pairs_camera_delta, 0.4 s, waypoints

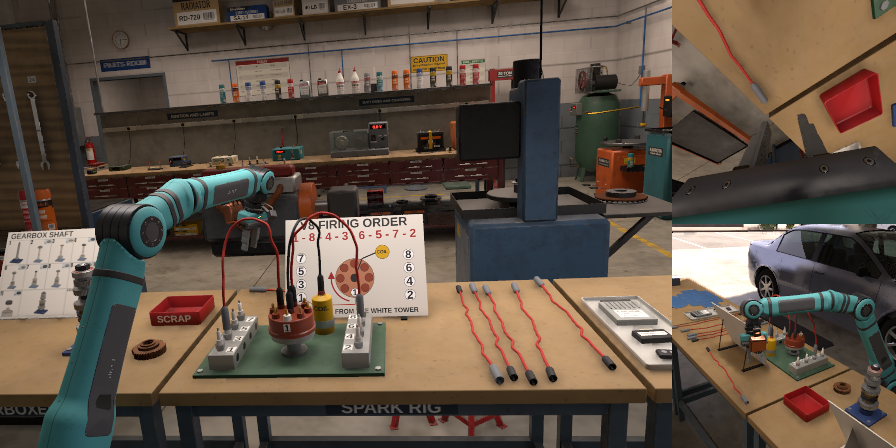R -286 71 1679, -17 94 29, -45 18 -87, 38. Base. Camera 598, -7 -97 -22

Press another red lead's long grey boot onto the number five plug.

position x=+16 y=+81 z=+78 rotation rx=+6.4 ry=-14.5 rz=+9.0 | base forward=+0 left=+0 turn_left=+0.0
